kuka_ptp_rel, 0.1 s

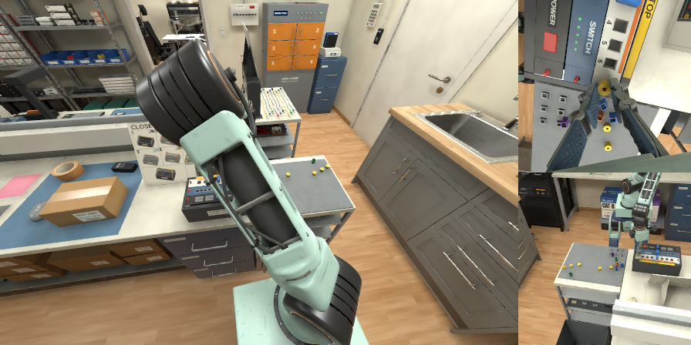R joints -46 37 -51 103 35 56 45, 513 70 138, 1 1 -100, 90 43 1, 18. Torso joints 399. Base. Camera -1 118 676, 67 -14 -72, -21 -98 0

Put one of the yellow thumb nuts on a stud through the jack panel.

PTP_REL {A1 -1.20, A2 1.43, A3 -2.30, A4 -0.21, A5 2.27, A6 1.24, A7 11.40}
GRIP(0.4)
